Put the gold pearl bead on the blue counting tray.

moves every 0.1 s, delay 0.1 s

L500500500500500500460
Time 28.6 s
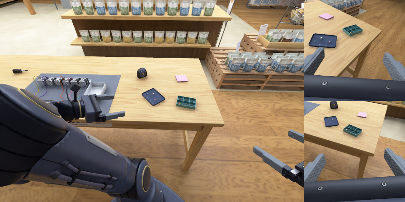C546 R588587294474543586593488535110e571537177 L471603342582533546552492415110e463535268

L507501503500500500460
L517502509500500500460
L529504516499500500500
L539506522498499500460
L544508523498499500460
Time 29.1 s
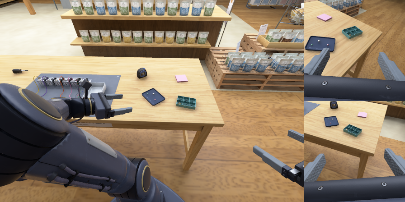C546 R588587294473543586593488535110e571537177 L481605348582534546551491415083e462535268

L546509524498499501460
R500499499 L545511524497498501460
L546512525497497502462
L545514524497496503500
L543515522496496503500
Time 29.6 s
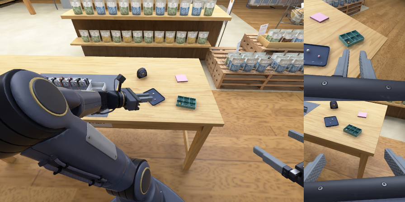C546 R588587294474543586593488535110e571537176 L506611361580538547554488417011e461535275

L543516523495495504500
L542517523495493505500
L541520522493491506500
L539522520492490508500
L534521516491489510500
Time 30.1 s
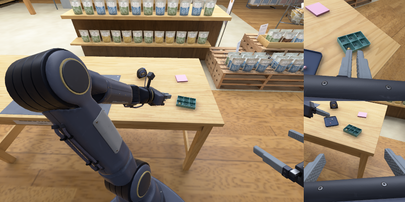C546 R588587294474543586593488534110e571537176 L529621374570551550565484426008e464535292

L526518512490488510500
L518514508491490508500
L510509504494494506500e516500509
L506504503497495504500e518497502
L506503502497495504500e522496499
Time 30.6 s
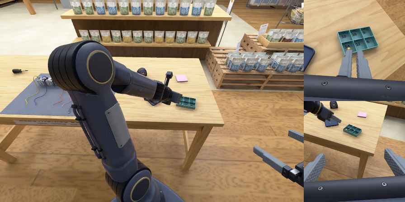C547 R588587294474543586593488535110e571537176 L540629379553568552578485440008e472536304

L505504501496495504500e526496497
L504505502495494505500e536495493
L505505502494492507500
R500500499 L504505502493490508500
L503504502492489510500
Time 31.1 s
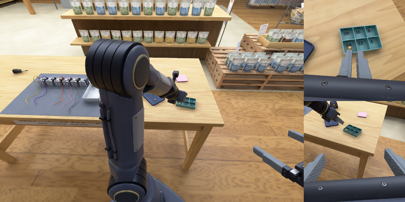C547 R588587294474543586593488535110e571537176 L542632380541576551585488449008e490534301

L502503501492489510500
L502501500493490509500e562517478
L500500500494491508500e553520482
L499500499495493506500e540518488
L499500499496495504500
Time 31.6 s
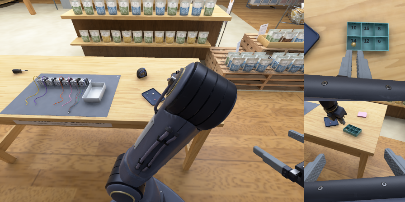C546 R588587294474543586593488535110e571537176 L544633381516588545595498469008e524540289

hold
hold
hold
L504512511e517513511
L508525522500499500500e526522523
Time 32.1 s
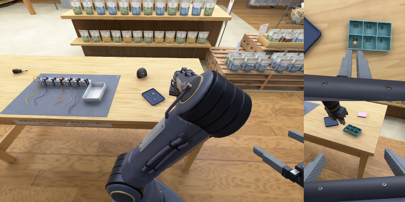C546 R588587294473543586593488535110e571537176 L543634381513590543596500472008e531544288

L506528521
L503523512501499500500
L501516505
L500510501500499500500
L499504500
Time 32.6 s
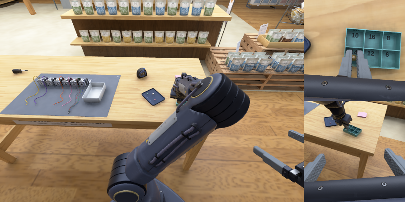C547 R588587294473543586593488535110e571537176 L547647389511590543596500474008e539552298

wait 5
L499499499
hold
hold
L499499500500500500506
hold
hold
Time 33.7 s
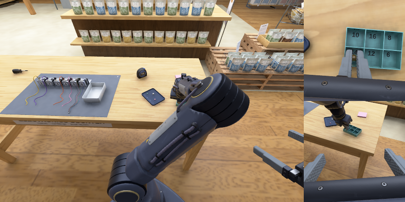C547 R588587294473543586593488535110e571537176 L546647389511590543597500474008e539552298

hold
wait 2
L499500499
L499503499501500499500
L499506499
L499507500
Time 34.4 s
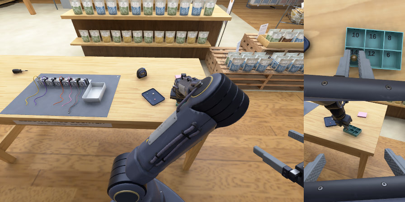C546 R588587294473543586593488535110e571537176 L546648389511589543597500474014e539552299

L500506500
L500503500
hold
hold
L499499499500500500494
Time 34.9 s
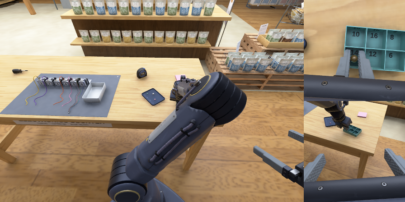C547 R588587294473543586593488535110e571537176 L546650389512589544597500474014e539553300

hold
hold
hold
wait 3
L499496500
L499492500
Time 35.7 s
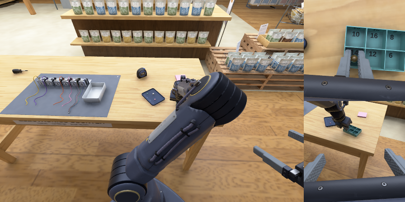C547 R588587294473543586593488535110e571537176 L546650389512589544597500474013e539553300

L500486499
L498480500
L490475504
L480474509
L466481515
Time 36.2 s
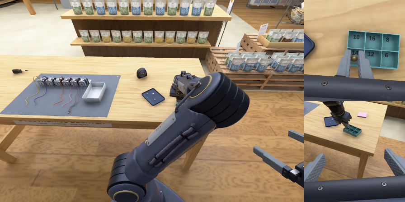C546 R588587294473543586593488535110e571537176 L545643390512589544597500474013e537550297

L455490520
L450498522
L452505522
L462509517
L473509511
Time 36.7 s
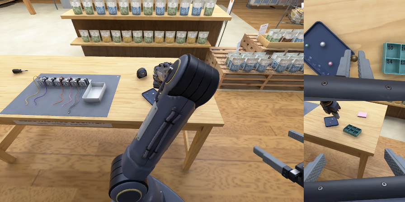C547 R588587294473543586593488535110e571537176 L522638401512589543597500474013e524546308

L486505505501500500500
hold
hold
hold
hold
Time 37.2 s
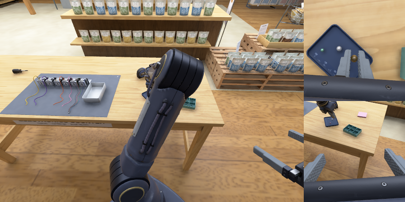C547 R588587294473543586593488535110e571537176 L515641404512589544597500474013e520546313

hold
L499513499
L498526499
L498524499
L499513499
hold
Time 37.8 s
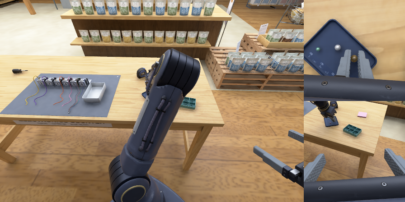C547 R588587294473543586593488535110e571537176 L514649404512589544597500474013e519548317

L499500499499500500500
hold
hold
L500500499500500500511
hold
hold
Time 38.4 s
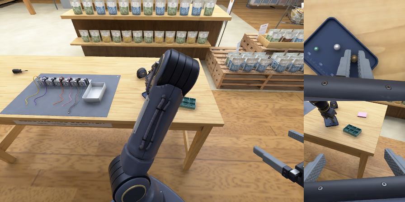C547 R588587294473543586593488535110e571537176 L514650404512589543597500474013e519549319

hold
hold
hold
L499497499
L499492499
L499484498
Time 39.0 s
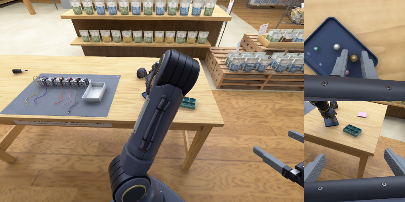C547 R588587294473543586593488535110e571537176 L515650404512590543597500474024e519548318

L498473494
L497463490
L496456485
L494452481
L494458481
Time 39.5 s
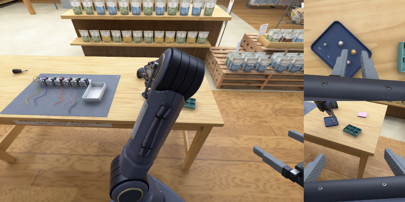C547 R588587294473543586593488535110e571537176 L513634400512589543597500474024e518542307

L495469484
L497483491
L499495497500500500500
hold
hold
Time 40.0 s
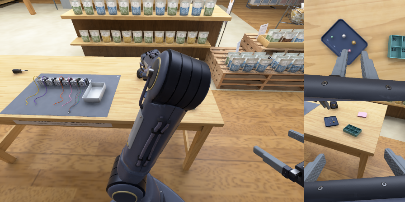C546 R588587294473543586593488535110e571537177 L512620394512589543597500474024e516538297

L499499499
hold
hold
hold
hold
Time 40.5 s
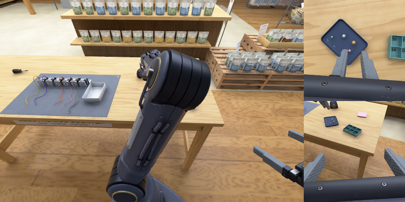C547 R588587294473543586593488535110e571537176 L512620393512589543597500474024e516538297

hold
hold
hold
hold
hold
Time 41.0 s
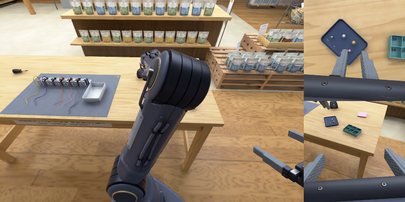C547 R588587294473543586593488535110e571537176 L512620393512589543597500474024e516538297

done
